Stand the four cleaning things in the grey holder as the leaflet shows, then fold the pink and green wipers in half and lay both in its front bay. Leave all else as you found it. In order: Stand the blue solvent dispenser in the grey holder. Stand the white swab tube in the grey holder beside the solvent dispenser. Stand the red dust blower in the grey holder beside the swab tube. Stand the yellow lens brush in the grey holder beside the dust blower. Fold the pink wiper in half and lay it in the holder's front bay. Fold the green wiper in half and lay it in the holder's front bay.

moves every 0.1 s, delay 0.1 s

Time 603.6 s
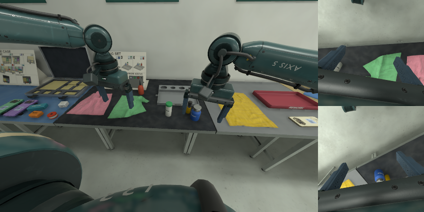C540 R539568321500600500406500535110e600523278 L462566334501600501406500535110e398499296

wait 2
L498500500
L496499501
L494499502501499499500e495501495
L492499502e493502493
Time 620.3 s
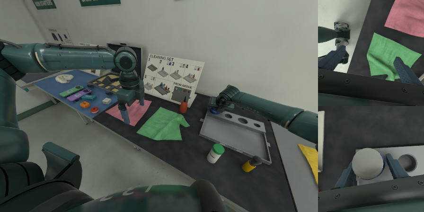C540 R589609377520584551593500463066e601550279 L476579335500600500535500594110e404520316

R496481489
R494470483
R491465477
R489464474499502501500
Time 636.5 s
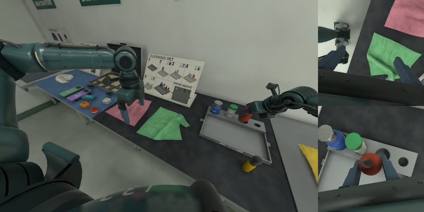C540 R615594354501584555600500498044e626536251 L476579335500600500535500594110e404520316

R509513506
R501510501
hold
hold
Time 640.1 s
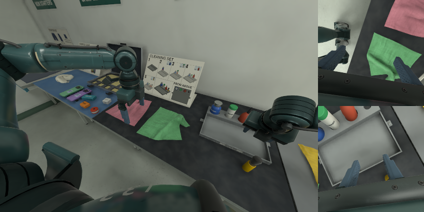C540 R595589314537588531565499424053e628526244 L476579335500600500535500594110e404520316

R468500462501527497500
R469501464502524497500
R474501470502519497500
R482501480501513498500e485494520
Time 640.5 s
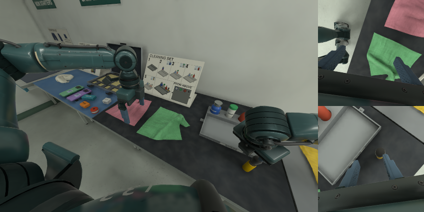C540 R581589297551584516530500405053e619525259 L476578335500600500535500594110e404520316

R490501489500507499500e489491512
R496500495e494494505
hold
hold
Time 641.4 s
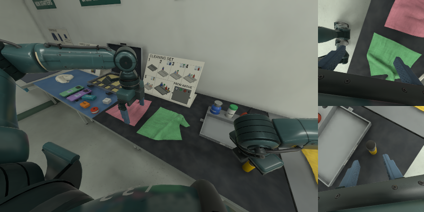C540 R580592294553584513524500403053e618524261 L476579335500600500535500594110e404520316

R518525501
R515522502
R513521502
R513520502
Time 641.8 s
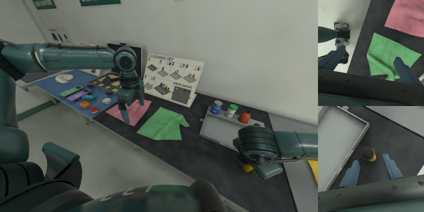C540 R587602295553584513524500403053e622530257 L476579335500600500535500594110e404520316

R511517503
R508513502
R504507501
hold
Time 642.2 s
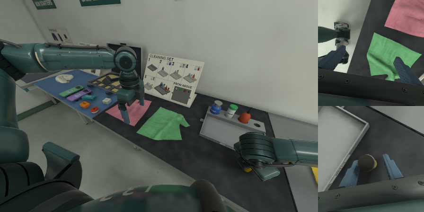C540 R592610296553584513524500403053e623534255 L476579335500600500535500594110e404520316

hold
hold
R499499501
R499499502499500500466e497495504
Re499496502
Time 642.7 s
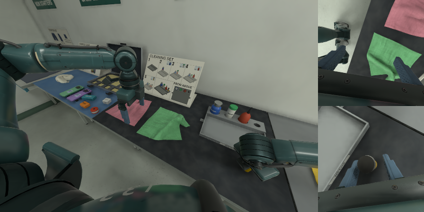C540 R592610296553584513524500403053e623534255 L476579335500600500535500594110e404520316

R500500501500500500500
hold
hold
hold
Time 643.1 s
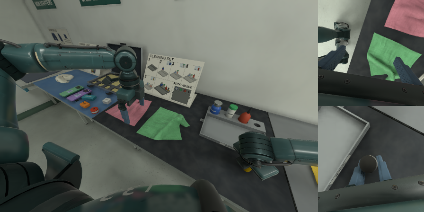C540 R592610296553584513524500403025e623533256 L476579335500600500535500594110e404520316

R500499500
R500493500500500500492
R501485501
R505475506500497500500
R511470513500493500500
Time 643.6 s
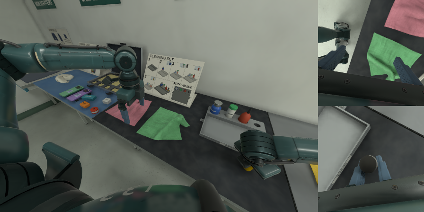C540 R592607296553584513524500403025e623532255 L476579335500600500535500594110e404520316

R521478525500486500500
R530489536500481499500e509493479
R535495541501478499500e508496480
R534496541501478500500e507499482
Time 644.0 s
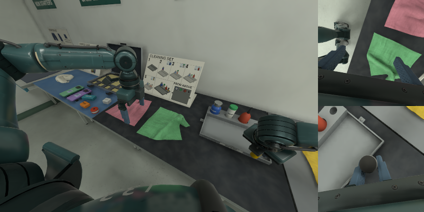C540 R603597309549584524546499411025e627527245 L476579335500600500535500594110e404520316

R534496540500478500500e505502487
R534497541500478499500e504503491
R534497541501478500500e502504496
R534497541501477500500e501504499
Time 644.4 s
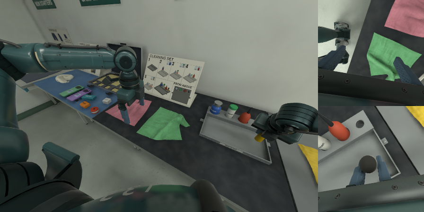C540 R615596324540584537569499427025e629527242 L476579335500600500535500594110e404520316

R534496540500478500500e499503504
R533497539500480500500e497505510
R529500536501483500500e495507516
R524504529501487499500
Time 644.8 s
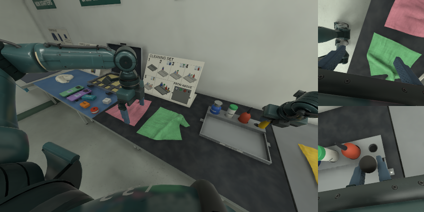C540 R630594341526584548588500453025e628529244 L476579335500600500535500594110e404520316

R514509518500492499500
R505513507500497500500
R500511501
hold
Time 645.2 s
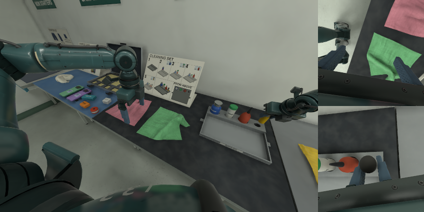C540 R637598350520584551593500464025e627533249 L476579335500600500535500594110e404520316

hold
hold
R498504501
R497508503
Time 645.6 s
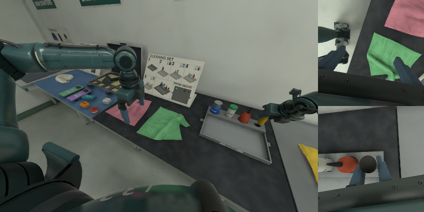C540 R637599350520584551593500464025e627533249 L476579335500600500535500594110e404520316

R497511503
R499513501
R500514500
R500514500
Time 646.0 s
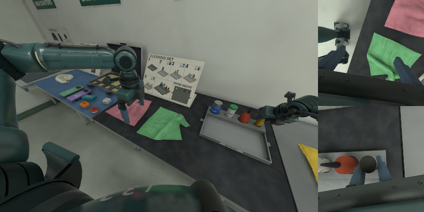C540 R636604351520584551593500464025e626535251 L476579335500600500535500594110e404520316

R499512500
R499510500
R499506500
hold
